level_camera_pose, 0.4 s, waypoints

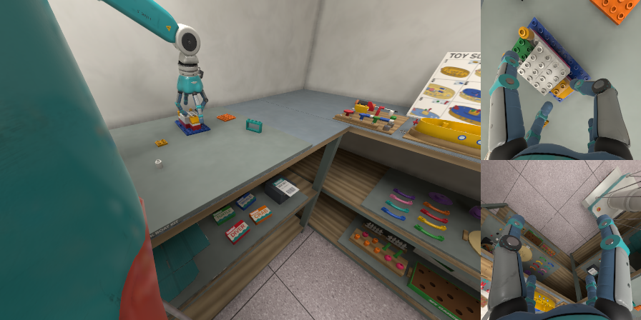R 521 -26 -135, 0 100 0, -61 0 79, 126, tips 0 -73 123, 72 0 123, 0 72 123, -72 0 123. L -176 188 592, -10 99 13, 84 1 55, 41, tips 0 27 122, 79 0 120, 0 -27 122, -79 0 120. Base. Head 52 34. Camera 274, 0 57 82, 100 0 0
R630494216500600500439500579126t500500500i500500500m500500500r500500500 L456547398490599513584501555041t500500500i500500500m500500500r500500500 B500500500 E500500

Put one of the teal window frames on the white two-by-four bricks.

L468542397495599512594501533074t500517501i513500492m500484501r484500490
